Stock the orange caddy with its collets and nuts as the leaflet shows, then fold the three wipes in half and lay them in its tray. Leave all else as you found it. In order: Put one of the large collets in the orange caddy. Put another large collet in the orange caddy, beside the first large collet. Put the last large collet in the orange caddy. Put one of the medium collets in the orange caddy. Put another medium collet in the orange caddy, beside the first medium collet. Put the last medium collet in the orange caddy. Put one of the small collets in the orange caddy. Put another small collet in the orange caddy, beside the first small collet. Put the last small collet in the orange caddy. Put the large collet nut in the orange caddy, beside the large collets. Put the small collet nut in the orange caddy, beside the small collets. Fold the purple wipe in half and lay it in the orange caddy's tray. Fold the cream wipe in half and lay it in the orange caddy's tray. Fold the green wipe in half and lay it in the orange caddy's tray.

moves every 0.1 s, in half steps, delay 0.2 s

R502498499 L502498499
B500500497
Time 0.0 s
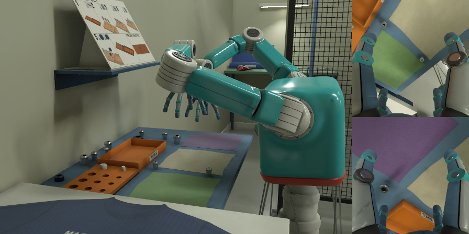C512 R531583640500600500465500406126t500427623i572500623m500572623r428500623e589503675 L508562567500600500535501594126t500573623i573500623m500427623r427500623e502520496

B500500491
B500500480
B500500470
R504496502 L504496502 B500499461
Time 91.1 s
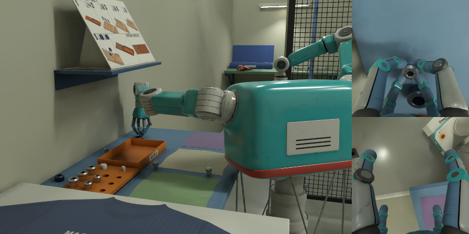C512 R623583670500600499404500473126t500427623i572500623m500572623r428500623e685503644 L458611682495599509590500544020t500517623i517500623m500484623r483500623e479561607

hold
hold
hold
hold
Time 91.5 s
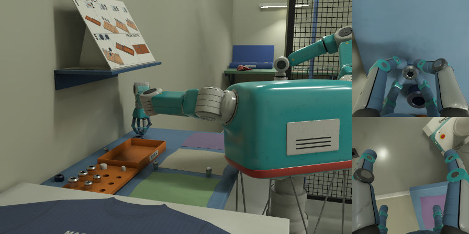C512 R623583670500600499404500473126t500427623i572500623m500572623r428500623e685503644 L458611682495599509590500544020t500517622i517500622m500484623r483500623e479561607

hold
L501492497
L501488497
L501478497
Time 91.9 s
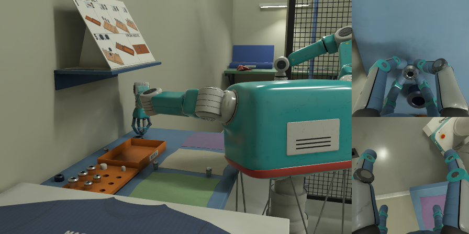C512 R623583670500600499404500473126t500427623i572500623m500572623r428500623e685503644 L458611682495599509590500544020t500517622i517500622m500484623r483500623e479561607

L504470495
L505460492
L508454486
L516456473
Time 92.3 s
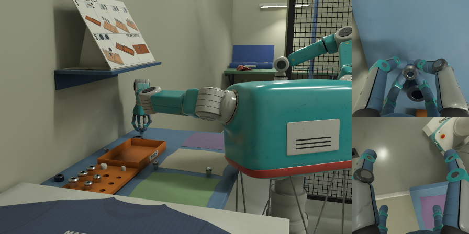C512 R623583670500600499404500473126t500427623i572500623m500572623r428500623e685503644 L459607682495599509590500544020t500517622i517500622m500484623r483500623e478559607

L524466456
L532480442
L539490435
L539494435
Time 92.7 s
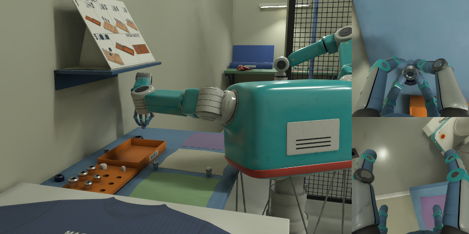C512 R623583670500600499404500473126t500427623i572500623m500572623r428500623e685503644 L462599675495599510590500544020t500517622i517500622m500484623r483500623e471557600

L536496441e472514452
L532496449
L527498457
L521496465
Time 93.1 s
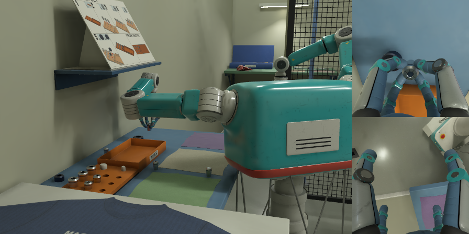C512 R623583670500600499404500473126t500427623i572500623m500572623r428500623e685503644 L471599662495599510590500544020t500517622i517500622m500484623r483500623e463560588

L516496473
L513496483
L507498488i486501493r515501492
L503496493
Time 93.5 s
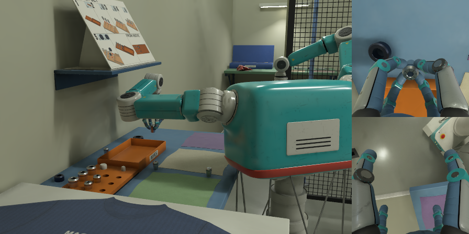C512 R623583670500600499404500473126t500427623i572500623m500572623r428500623e685503644 L475599655495599510590500544020t500517622i517500622m500484623r483500623e460560582

Lt500490494i486501493r515501492
Li486501493r515501492
Lt500490495i486501493r515501493
Li486501493r515501493 B500500501
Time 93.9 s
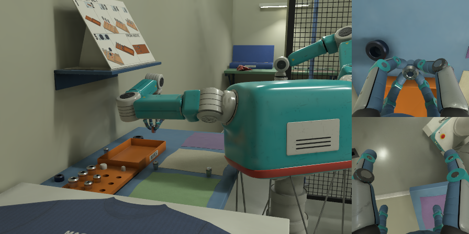C512 R623583670500600499404500473126t500427623i572500623m500572623r428500623e685503644 L475599654495599509590500544020t500517622i517500622m500484623r483500623e459560581

Li486501493r515501492 B500500509
Li486501493r515501492 B500500525
L500498496i486501493r515501492 B500500544
R498496497 L498498494i486501493r515501493 B500502556
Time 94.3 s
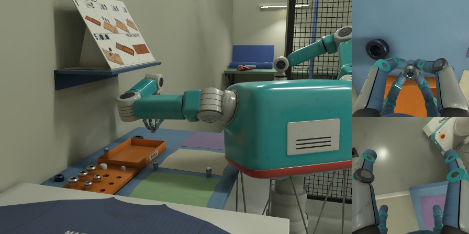C512 R622583671500600499404500471126t500427623i572500623m500572623r428500623e685503645 L474599653495599509589500545020t500517622i516500622m500484623r483500623e459560580

R497498499 L499498498i486501493r515501493 B500504561
Li486501493r515501493 B500505563
L499496498i486502493r515502492 B500508558
Li486502493r515502492 B501510548
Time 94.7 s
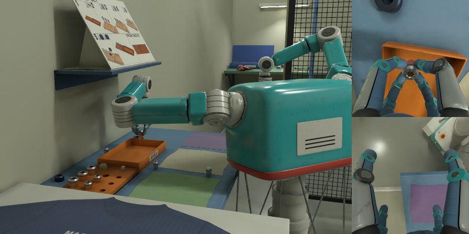C512 R603583673500600499410500456126t500427623i572500623m500572623r428500623e671503657 L461599630494599508580500560020t500517622i516500622m500484623r483500623e458560558

R500498500 Li486502494r515502493 B500512534
L501498502i486502493r515502493 B500514515
R506496498 L507494503i486502493r515502493
Li486502493r515502493
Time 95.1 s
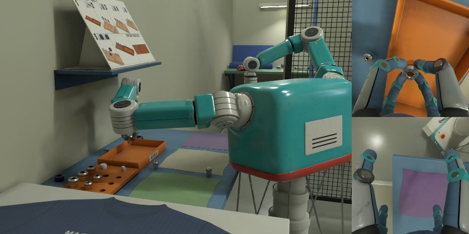C512 R588583674500600499417500444126t500427623i572500623m500572623r428500623e655503668 L453599612493599507572500570020t500517622i517500623m500484623r483500623e461560537

Li486502493r515502493
Li486502493r515502493
Li486502493r515502492
Li486502493r515502492
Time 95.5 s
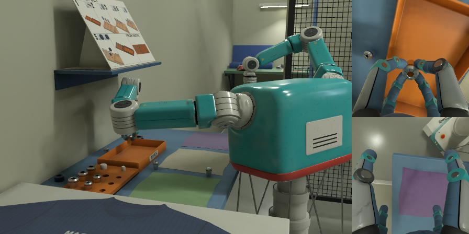C512 R588583674500600499417500444126t500427623i572500623m500572623r428500623e655503668 L453599612493599507572500570020t500517622i516500622m500484623r483500623e461560537

Li486502493r515502492
Li486502493r515502493
Li486502493r515502493
Li486502493r515502493 B500500500
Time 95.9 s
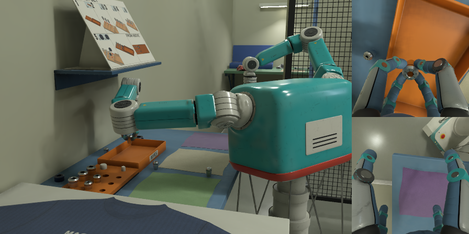C512 R588583674500600499417500444126t500427623i572500623m500572623r428500623e656503668 L453599612493599507572500570020t500517622i517500622m500484623r483500623e460560537

L500496496i486502493r515502493
L500498493i486502493r515502492
L501496483500502500500i486502493r515502492
L499496472500504500500i486502493r515502492
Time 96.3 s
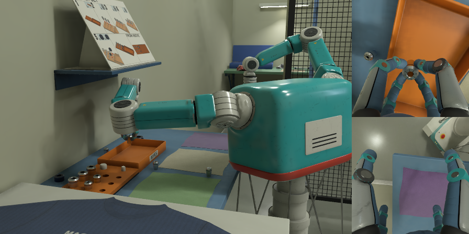C512 R588583674500600499417500444126t500427623i572500623m500572623r428500623e656503668 L453599612493599507572500570020t500517622i516500622m500484623r483500623e460560537

L498496463500506500500i486502493r515502493
L496498453500506500500i486502493r515502493
L494496442502506499500i486502493r515502493
L496498434502508499500i486502493r515502493
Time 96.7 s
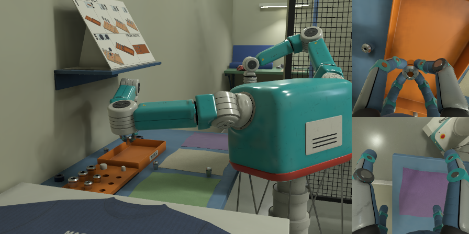C512 R589583674500600499417500444126t500427623i572500623m500572623r428500623e656503668 L452599604493599507574500567020t500517622i517500622m500484623r483500623e460559529

L494498428500510500500i486502493r515502492
L494498423499510498500i486502493r515502492
L493498422499508498500t500489495i486502493m499514493r515502492
L493498422499508498500i486502493m499514493r515502493
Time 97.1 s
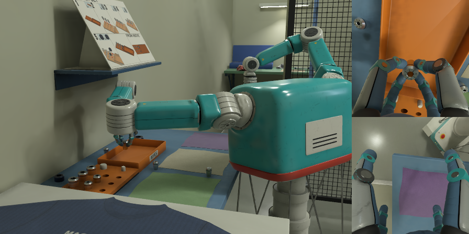C512 R589583674500600499417500444126t500427623i572500623m500572623r428500623e656503668 L451599591494599508578500562020t500517622i517500622m500484623r483500623e460556517

L492498420500510500500i486502493r515502493
L490500421500510500500i486502493m499515493r515502493
L487500423499510498500i486502493r515503492
L483502425501510497500i486503493r515503492
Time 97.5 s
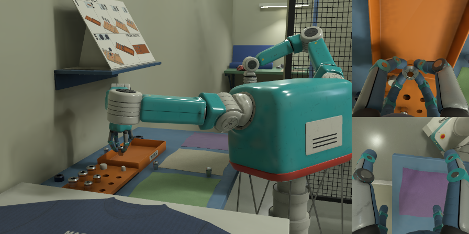C512 R589583674500600499417500444126t500427623i572500623m500572623r428500623e656503668 L448600571495600508583499556020t500517622i517500622m500483623r483500623e468541497

L478504429502510499500i486503493m499515492r515503492
L476504432500508500500i486503493m499515492r515503492
L477506438500506500500i486503493m499515492r515503492
L481506448500506500500i486503493r515503492
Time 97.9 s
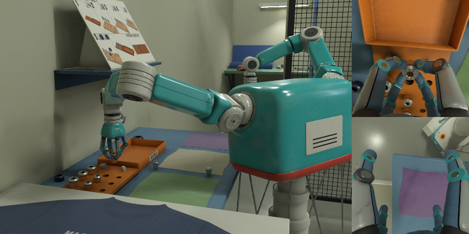C512 R589583674500600499417500444126t500427623i572500623m500572623r428500623e656503668 L444601557497600509586498551020t500517622i517500622m500483623r483500623e475526491

L483504459500506500500t500489494i486503493m499515493r515503493
L487504465499506498500i486503493m499515493r515503493
L492502477i486503493m499515493r515503493
L495500484500502500500i486503493m499515492r515503492
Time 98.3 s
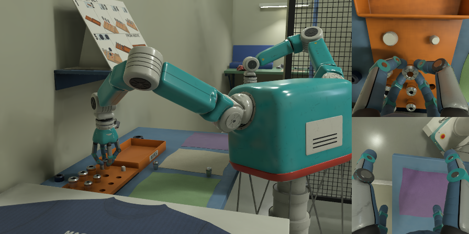C512 R589583674500600499417500444126t500427623i572500623m500572623r428500623e656503668 L440603547497600509589498547020t500517622i517500622m500483623r483500623e480518490

Li486503493m499515492r515503492
Li486503493m499515492r515503492
Li486503493r515503493
Li486503493m499515493r515503493
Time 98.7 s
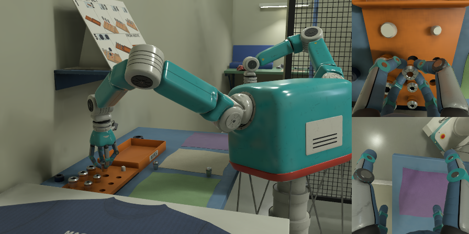C512 R589583674500600499417500444126t500427623i572500623m500572623r428500623e656503668 L439603544498600509589498545020t500516622i517500622m500483623r483500623e481517490

Li486503493m499515493r515503493
L502498499i486503493m499515492r515503492
L502500499i486503493m499515492r515503492
L503502498i486503493m499515492r515503492
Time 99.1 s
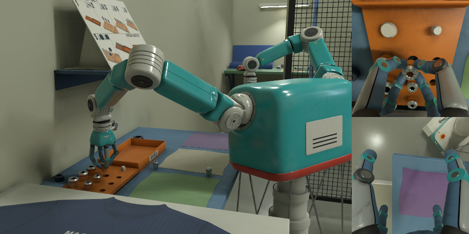C512 R589583674500600499417500444126t500427623i572500623m500572623r428500623e656503668 L439603544498600509589498545020t500516622i517500622m500483623r483500623e481517490

L505506497i486503493r515503493
L502508496i486503493m499515493r515503493
L501508497i486503493m499515493r515503493
L502508499i486503493m499515492r515503492
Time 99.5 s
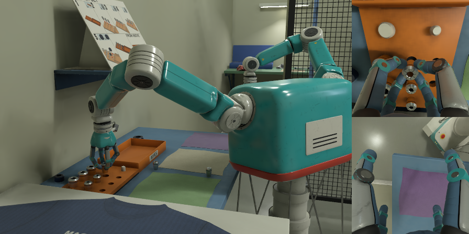C512 R589583674500600499417500444126t500427623i572500623m500572623r428500623e656503668 L440605544498600509589498545020t500516622i517500622m500483623r483500623e481517490

L502508499i486503493m499515492r515503492
L502508499i486503493m499515492r515503492
L499508498i486503493r515503493
L501508497i486503493m499515492r514503493
